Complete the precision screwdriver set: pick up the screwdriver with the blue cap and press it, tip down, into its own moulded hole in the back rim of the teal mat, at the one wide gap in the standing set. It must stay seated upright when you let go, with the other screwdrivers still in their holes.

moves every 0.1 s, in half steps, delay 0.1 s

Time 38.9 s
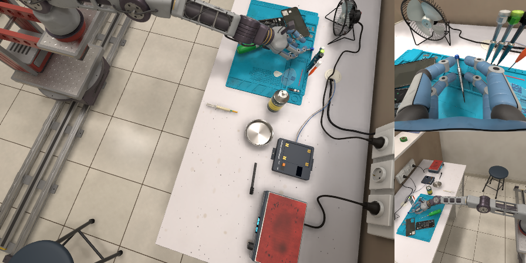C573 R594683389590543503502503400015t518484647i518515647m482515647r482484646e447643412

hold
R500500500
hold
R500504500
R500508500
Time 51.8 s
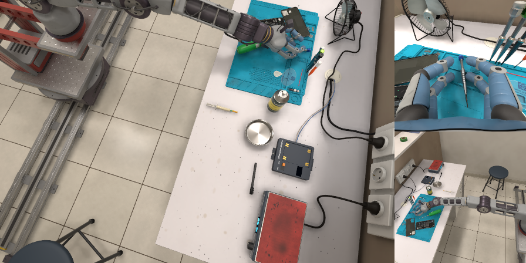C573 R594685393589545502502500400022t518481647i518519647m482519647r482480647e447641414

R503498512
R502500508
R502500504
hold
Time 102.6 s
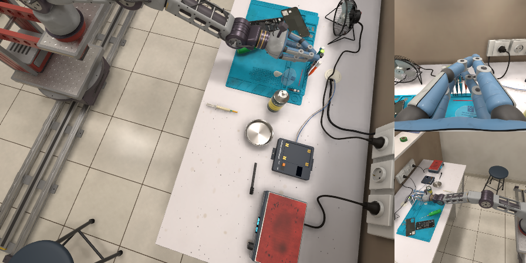C573 R591659366595502470470500405000t518519643i518530658m482509655r482491655e444630410

R508500498t500514485i500492500
Rt500515484
Rt500514485
Rt500518482
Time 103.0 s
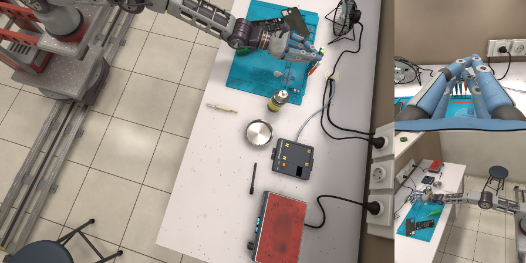C573 R592659366595502470470500405000t518518642i518529658m482509655r482491655e444633410

Rt500515486
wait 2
R502500496
R504500494i500488499
Ri500493500
Rt500515485i500492500
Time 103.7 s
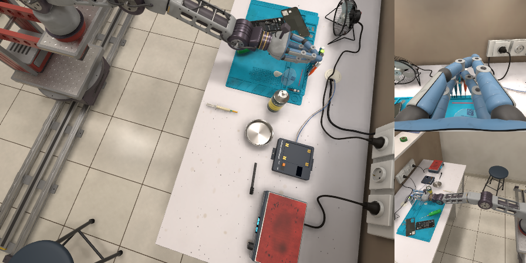C573 R593659365595502470470500405000t518518641i518529658m482509655r482491655e445634410

Rt500515486
Rt500515486i500488499
Rt500515486
Rt500516485
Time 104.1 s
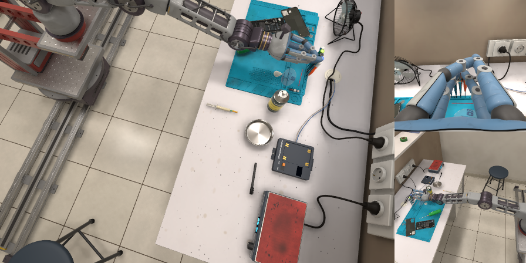C573 R593659365595502470470500405000t518520640i518530658m482509655r482491655e445634410

Rt500512489
Ri500488499
R498494502t500512490
R496488502t500512490
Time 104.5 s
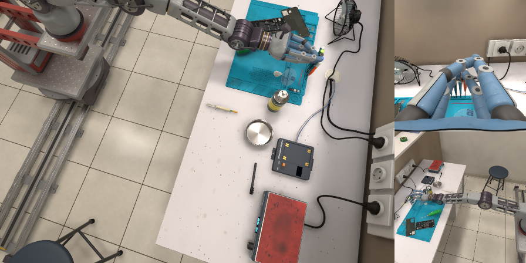C573 R593659365595502470470500405000t518520640i518530658m482509655r482491655e445634410

R498482500i500490500
R500484496
R501482492
R503484488i500487499
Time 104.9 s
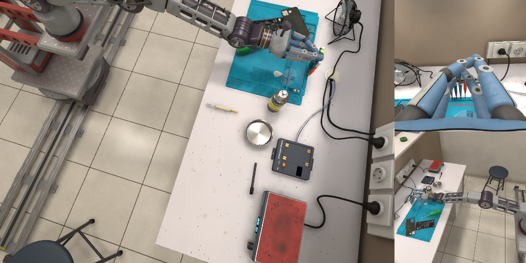C573 R592656365595502470470500405000t518521640i518531658m482509655r482491655e444631410

R511490487t500512489
R517496487t500511490
R517504491i500490499
R512504493500500500500t500512490i500489499
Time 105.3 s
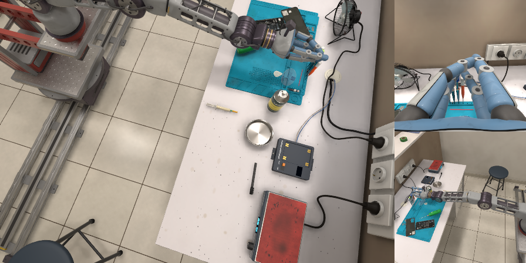C573 R595653362595503470470500405000t518522640i518531658m482509655r482491655e445642408

Rt500510491i500488499
Rt500511490i500487499
Rt500509491
Rt500511490
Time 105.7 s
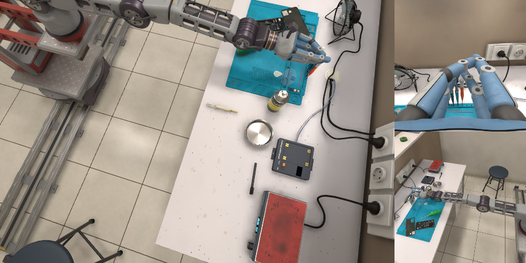C573 R596654362595503470470500405000t518522639i518531658m482509655r482491655e446647408

Rt500510491
R500502500t500512489i500487500
R500504500t500510490
Rt500511490
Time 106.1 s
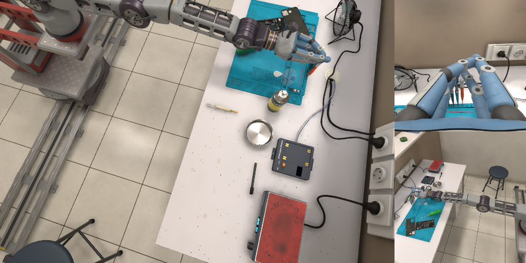C573 R596654362595502470470500405000t518522639i518531658m482509655r482491655e446647408

R500502500t500510491
R500502500t500512490i500486499
R500504500i500486498
Rt500511491
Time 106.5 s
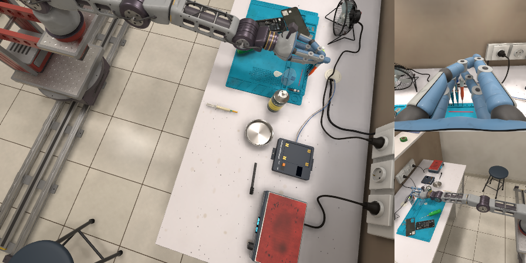C573 R596655362595502470470500405000t518522640i518532658m482509655r482491655e446647408

R500504500t500511491i500489498
Rt500509492i500487498
R500504500t500510491i500485499
Rt500508492i500486499
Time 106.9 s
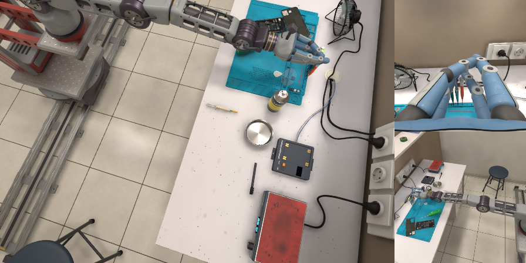C573 R596655362595502470470500405000t518524638i518531657m482509655r482491655e446647408

R500504500t500510491i500484499
Ri500485499
R500504500
Rt500508492i500486500
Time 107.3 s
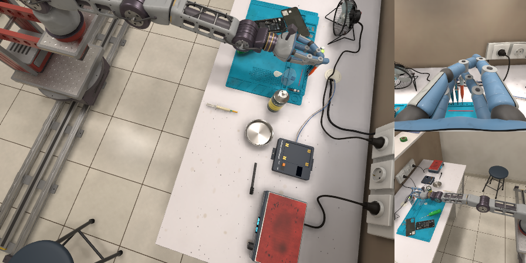C573 R596656362595502470470500405000t518524638i518531657m482509655r482491655e446647408

R500504502t500510490
Rt500510491
R500504500i500485499
Rt500509492r500499500
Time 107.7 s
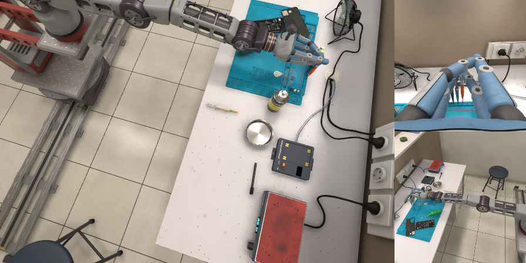C573 R596656362595502470470500405000t518522639i518533658m482509655r482491655e446647408

R500504500t500511490i500485498
R500500500t500510492
Rt500511491i500487498
Ri500487498r500501500
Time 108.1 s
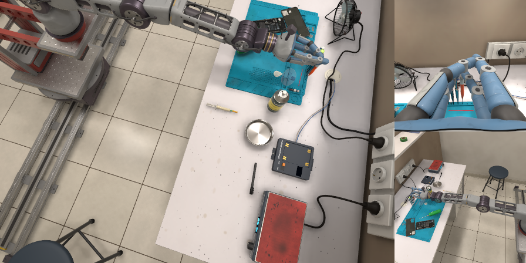C573 R596656362595502470470500405000t518523639i518531657m482509655r482491655e446647408

Rt500508493i500485498
Rt500509492i500484498
Ri500486500r500500501
Rt500511489i500483499
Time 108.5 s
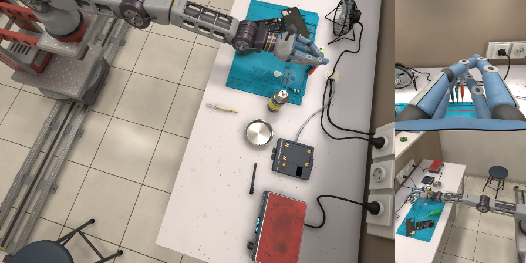C573 R596656362595502470470500405000t518524638i518531657m482509655r482491655e446647408

R500500500t500508492i500486500
R498494502t500509491r500498500
R494486502t500509492i500485499r500498500
R482474505500500502500r500499500
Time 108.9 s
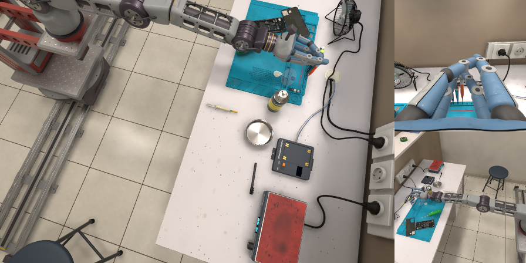C573 R596656362595503470470500405000t518524638i518533658m482509655r482491656e446646408

R469466510t500512490i500485498
R449458515500500502500t500508493r500501500
R435464520t500510492i500486498
R427466523502500502500t500508493i500484498
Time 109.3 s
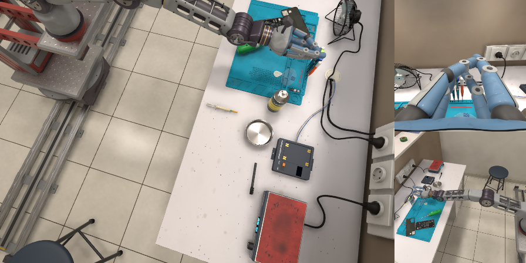C573 R587648365595503470470500404000t518525638i518532657m482509655r482490656e439615410

R429476522502500504500i500486498
R441482520t500510490i500483498
R459488515t500507493i500486499
R480498507t500508493i500482498
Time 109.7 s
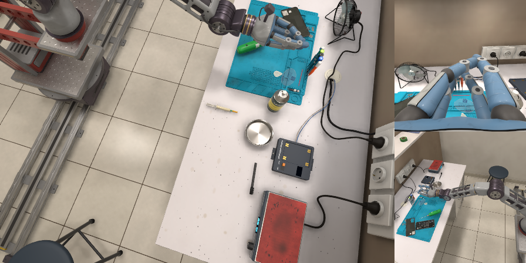C573 R574643369595505470470500404000t518525637i518532656m482509655r482491656e431598413

Rt500508492i500485500
R500502500t500507493i500482498
Ri500486500
Rt500509491i500485499
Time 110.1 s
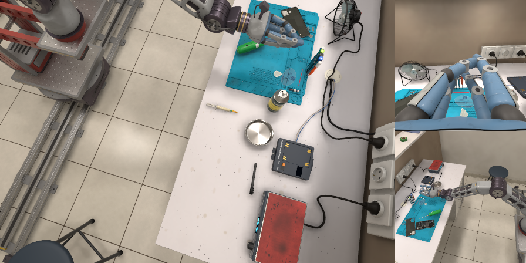C573 R572643370595505470470500404000t518524638i518532657m482509655r482491656e430597413

Ri500485499
Rt500508493i500486499
Rt500508493
Rt500509492
Rt500510492i500486498
Rt500508494
hold
Rt500508493i500484498
Rt500509492i500486499
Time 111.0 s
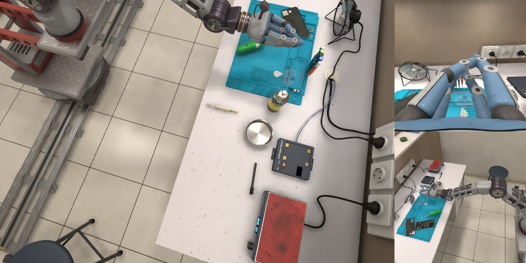C573 R572643370595505470470500404000t518525638i518532657m482509655r482491656e430597413

Ri500483498
Rt500507493i500486499
Rt500508491i500482498
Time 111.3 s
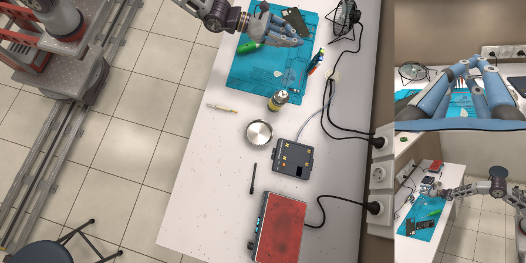C573 R572643370595505470470500404000t518525638i518532657m482509655r482491656e430597413

Rt500508492i500486500
Rt500509492i500483498
Rt500511490i500486499
Rt500508493
Rt500509492i500484498
Rt500508493i500486498
Ri500484498
Rt500511491i500486499
Rt500507494i500482498
Rt500508492i500486499
Rt500507493i500482498
Rt500510490i500485499
Rt500507494i500482498
Ri500485499
Rt500508493i500482498
Rt500507494i500486499
Rt500509492i500483498
Ri500486499
Rt500507493i500482498
Ri500486500
Rt500508493i500482498
Rt500509492i500486499
Rt500507494i500485498
Ri500486499
Rt500509492i500484498
Ri500486499
Rt500507494i500484498
Rt500508494i500486498
Ri500483497
Rt500509493i500486499
Rt500506494i500486499
Ri500487500
Rt500507493i500485499
Ri500483498
Ri500486499
Rt500508493i500484498
Rt500506494i500486499
Rt500507494i500484498
Rt500508493i500486499
Ri500484498
Rt500507494i500487500
Rt500507493
Rt500508492
Rt500509492
Ri500486499
Rt500511491i500486498
Rt500508494
Ri500486498
Rt500507494i500485498
Rt500506494i500483498
Rt500507493i500486499
Ri500485499
Rt500506494i500486500
Ri500482498
Rt500508493i500486499
Ri500484498
Rt500507494i500487499
Ri500483498
Rt500508493
Ri500486498
Ri500486499
Rt500510491i500483498
Rt500507494i500486499
Rt500506494i500482498
Rt500507494i500486499
Ri500485499
Rt500506495i500482497
Ri500486499
Rt500508493i500486499
Rt500507494
Rt500506494
hold
Rt500508493i500482498
Ri500486499
Rt500510492i500486498
Rt500507495i500483497
Rt500506495i500486498
Rt500507494i500486499
Rt500505495
hold
Ri500485500
hold
Rt500505494
Rt500506494i500484498
hold
hold
Rt500507494i500487499
hold
Rt500508493i500484498
Rt500508493i500486499
Ri500484498
Rt500507494i500487499
Ri500484498
Rt500508493i500487500
hold
Ri500484498
Rt500507494i500485499
Ri500485498
Rt500508493i500487499
Rt500508494i500484498
Rt500508493i500486498
Rt500506495i500484497
Rt500507494i500487499
hold
Rt500506494i500487500
Ri500482498
Rt500507494i500485499
Ri500483498
Rt500508493i500487499
Rt500510491i500486499
Rt500507494i500483498
Ri500486499
Rt500508493
Rt500510491i500483498
Rt500506494i500486499
Rt500506495i500486498
Rt500507494i500483497
Ri500486498
Rt500506495
Rt500506495i500486499
Rt500505495i500486500
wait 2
Ri500483498
Ri500484498
Rt500508493i500486499
Rt500507494
Rt500508493
Rt500507494
hold
Ri500484498
Rt500508493i500486498
Rt500506495i500484497
Rt500508493i500487499
hold
Rt500506495
Rt500506495
done
